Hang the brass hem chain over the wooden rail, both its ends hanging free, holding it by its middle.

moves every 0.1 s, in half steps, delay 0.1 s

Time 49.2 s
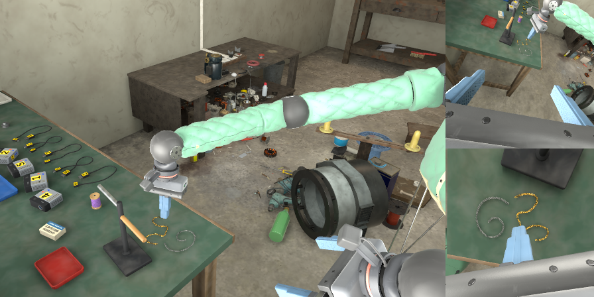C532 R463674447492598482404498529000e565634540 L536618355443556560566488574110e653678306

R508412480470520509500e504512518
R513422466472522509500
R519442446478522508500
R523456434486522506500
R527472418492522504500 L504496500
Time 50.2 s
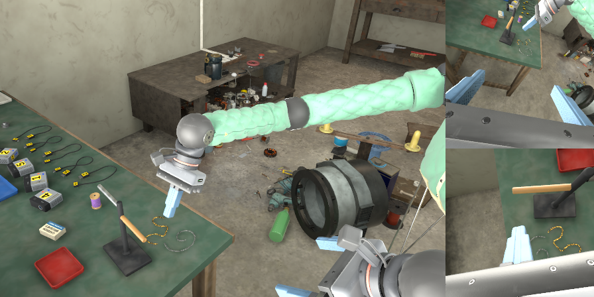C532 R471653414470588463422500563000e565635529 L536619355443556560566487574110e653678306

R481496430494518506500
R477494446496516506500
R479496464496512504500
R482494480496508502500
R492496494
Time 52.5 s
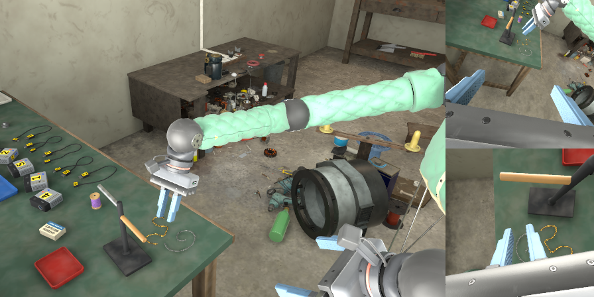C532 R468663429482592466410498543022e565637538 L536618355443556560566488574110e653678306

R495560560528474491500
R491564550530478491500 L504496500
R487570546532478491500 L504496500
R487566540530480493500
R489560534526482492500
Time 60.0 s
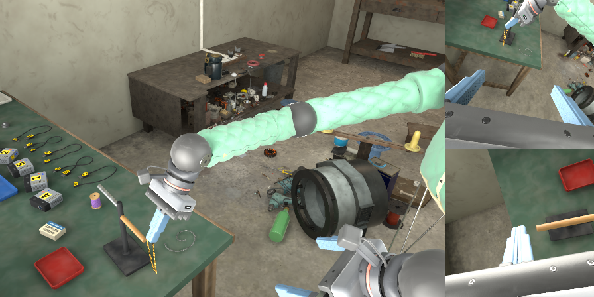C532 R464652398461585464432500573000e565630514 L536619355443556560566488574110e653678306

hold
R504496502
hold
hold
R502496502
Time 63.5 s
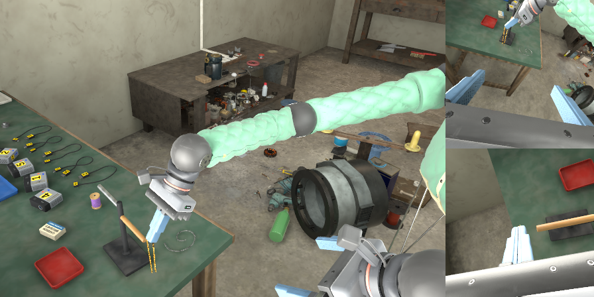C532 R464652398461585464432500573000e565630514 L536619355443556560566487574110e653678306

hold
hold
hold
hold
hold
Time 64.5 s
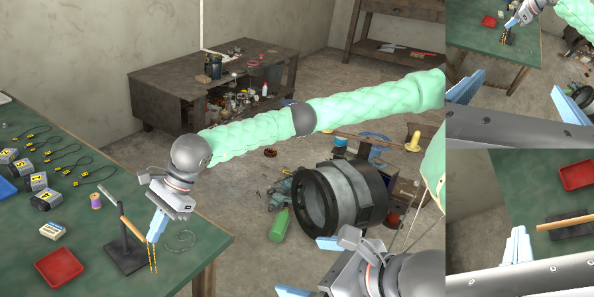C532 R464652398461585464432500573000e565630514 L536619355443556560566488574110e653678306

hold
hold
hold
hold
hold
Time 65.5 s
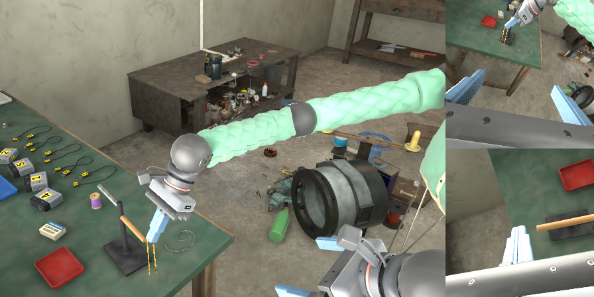C532 R464652398461585464432500573000e565630514 L536619355443556560566488574110e653678306

hold
hold
hold
hold
hold
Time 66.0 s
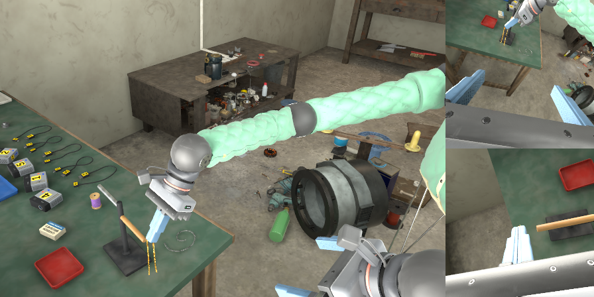C532 R464652398461585464432500573000e565630514 L536619355443556560566488574110e653678306

hold
hold
hold
hold
hold
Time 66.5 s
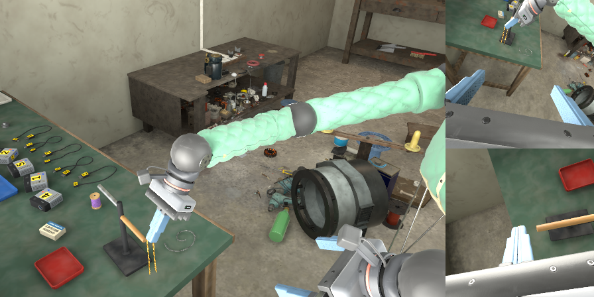C532 R464652398461585464432500573000e565630514 L536619355443556560566487574110e653678306

hold
hold
hold
hold
hold
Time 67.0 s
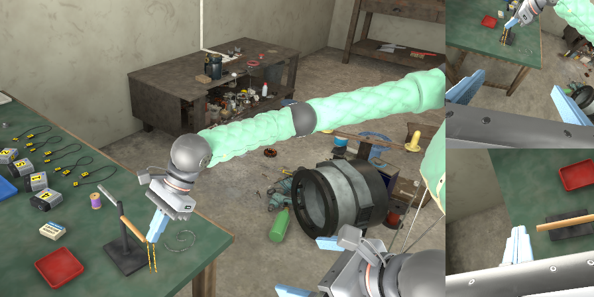C532 R464652398461585464432500573000e565630514 L536619355443556560566488574110e653678306

hold
R502496504504500498500
R498498506506500494500
R494498510510500488500
R492500516514500484500
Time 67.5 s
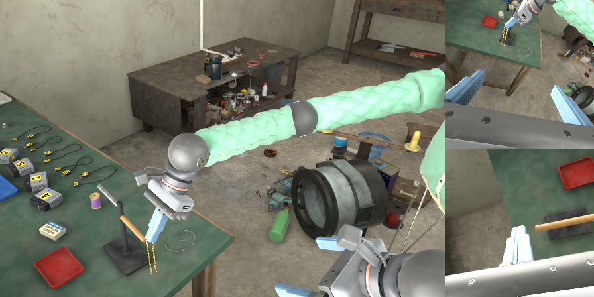C532 R463653399465588467432500573000e565627511 L536619355443556560566488574110e653678306

R486500522516500482500
R482500528516500484500
R475502536510500490500
R473502538504500496500
R473506540
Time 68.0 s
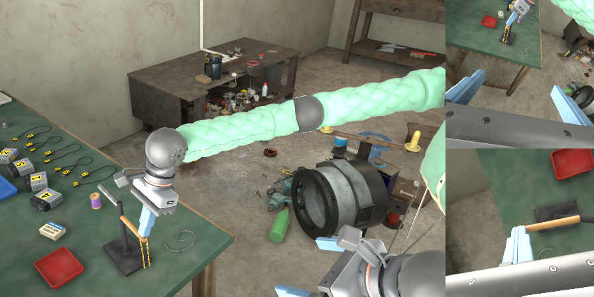C532 R456654407475594477431500573000e566618502 L536619355443556560566487574110e653678306

R477502534
R484502526
R492500516
hold
hold
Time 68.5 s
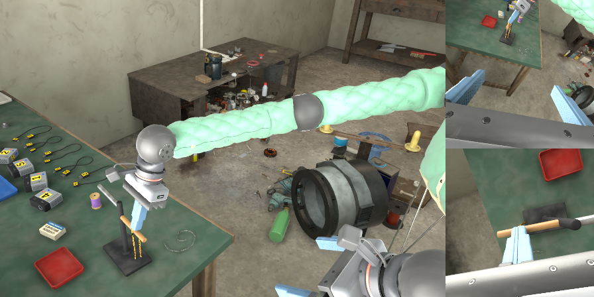C532 R452656411475594477431500573000e566617502 L536619355443556560566487574110e653678306

hold
hold
hold
hold
hold
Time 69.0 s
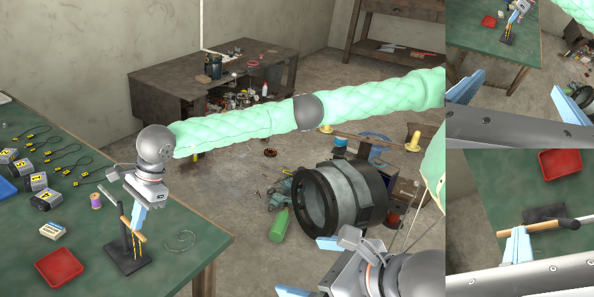C532 R452656411475594477432500573000e566617502 L536619355443556560566488574110e653678306

hold
hold
hold
hold
hold
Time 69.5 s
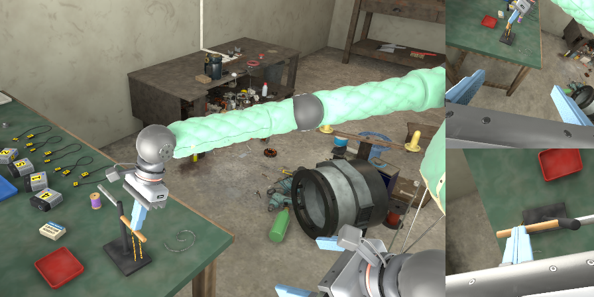C532 R452656411475594477432499573000e566617502 L536619355443556560566488574110e653678306

hold
hold
hold
R504496504
R504498504500500500522
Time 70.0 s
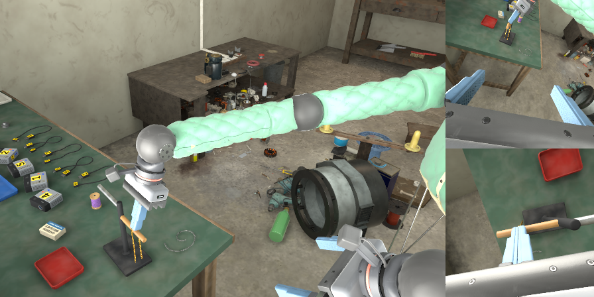C532 R452656411475594477432499573000e566617502 L536619355443556560566488574110e653678306

hold
hold
hold
R506492502498500500506
R510480506
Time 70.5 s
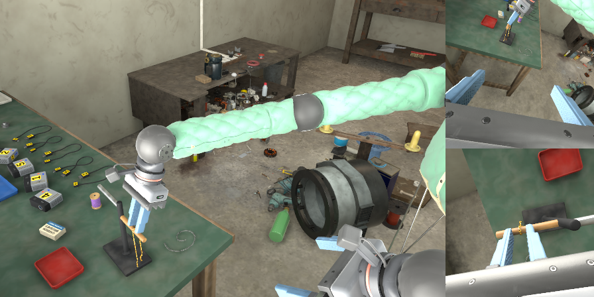C532 R452656411475594477431500573028e566617502 L536619355443556560566487574110e653678306

R514462512500500500515
R524442522
R535432533500500500517e493500534
R551438549e493518562
R565452559500500500514
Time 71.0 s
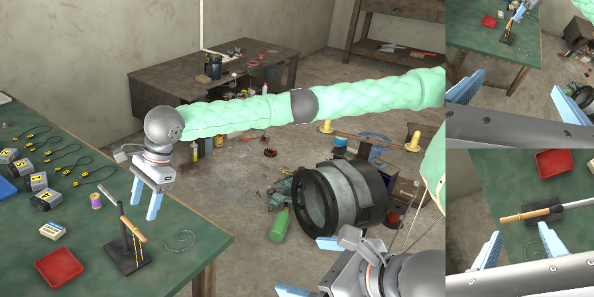C532 R459643417475594477432499573060e563619516 L536619355443556560566487574110e652678305

R567460561
R563472557500500498506
R549476543
R535484529
R520492516
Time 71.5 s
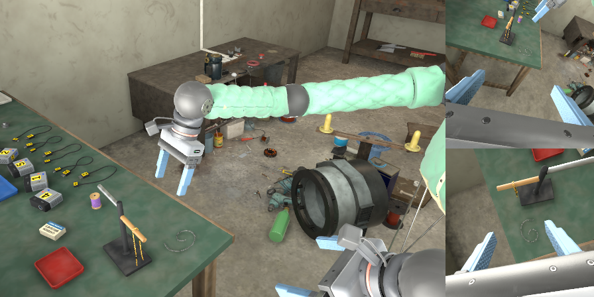C532 R472636430474594477432499573080e563624536 L536618355443556560566488574110e653678306

hold
hold
hold
hold
hold
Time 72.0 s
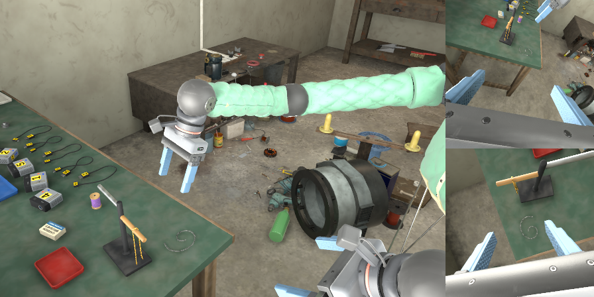C532 R473636430475594477432500573080e563624537 L536619355443556560566487574110e653678306

hold
hold
hold
hold
hold
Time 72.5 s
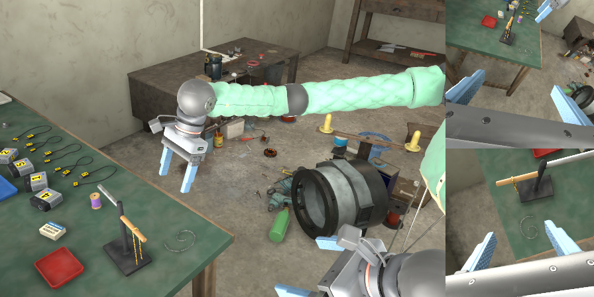C532 R473636430475594477432500573080e563624537 L536619355443556560566488574110e653678306

hold
hold
hold
hold
hold
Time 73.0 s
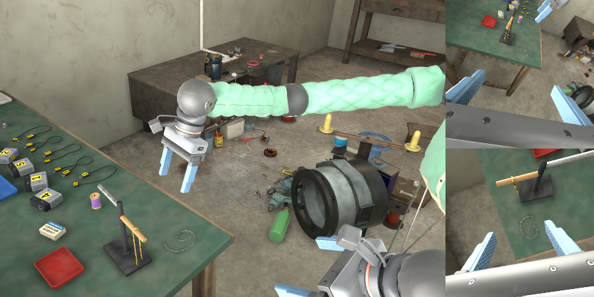C532 R473636430475594477432500573080e563624537 L536619355443556560566488574110e653678306

done
